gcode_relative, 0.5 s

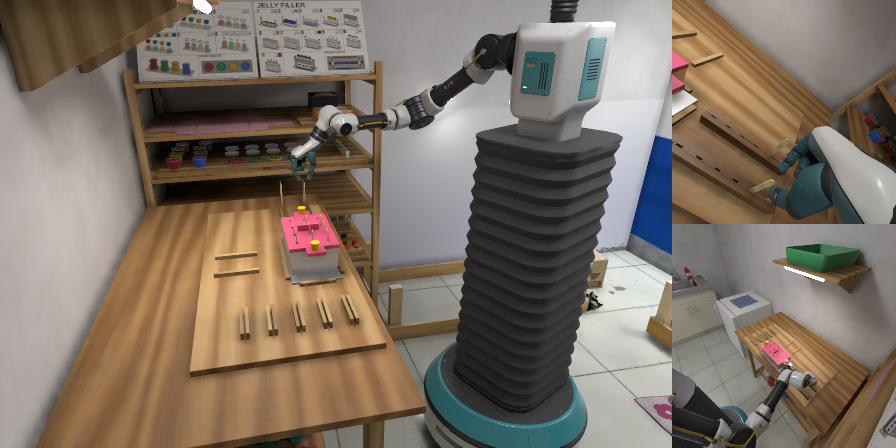R 456 -585 148, 0 0 -100, 91 -41 0, 9, tips 15 30 125, 15 64 125, 6 43 74, -10 40 66, -21 39 59. Base. Camera 1268 723 630, -54 -74 -39, -81 59 -2

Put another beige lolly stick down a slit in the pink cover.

G91 G1 X1.3 Y1.4 Z-28.1 A0.1 B0.1 C-0.2 S0.2
M100 (thumb) 0.1 8.7 0.1
M100 (index) 0.9 -7.1 -0.3
